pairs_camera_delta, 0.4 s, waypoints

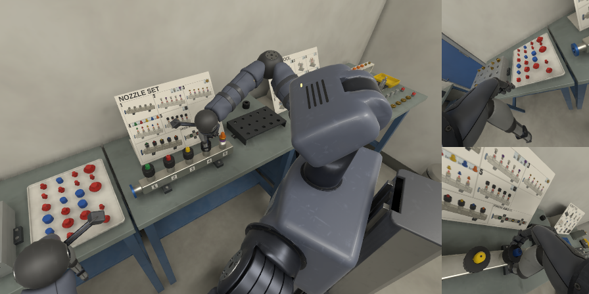R -62 -13 926, -2 71 70, 1 -70 71, 33, tips 10 22 124, 25 68 125, 7 71 126, -10 43 56, -22 42 51. L -366 276 562, -1 71 70, 83 40 -40, 96, tips 15 12 123, 21 -106 124, 4 -106 125, -13 -107 122, -28 -104 102. Base. Camera 761, 1 -71 -70

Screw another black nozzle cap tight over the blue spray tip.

R: position x=+2 y=-1 z=-1 rotation rx=+0.0 ry=+6.9 rz=+6.7 grip=-16 thumb thumb_x=+13 thumb_y=+21 thumb_z=-5 index index_x=-2 index_y=-9 index_z=-2 middle middle_x=-2 middle_y=-13 middle_z=-4 ring ring_x=+0 ring_y=+0 ring_z=+0 little little_x=+0 little_y=+0 little_z=+0 | L: position x=+1 y=+0 z=-1 | base forward=+0 left=+0 turn_left=+0.0
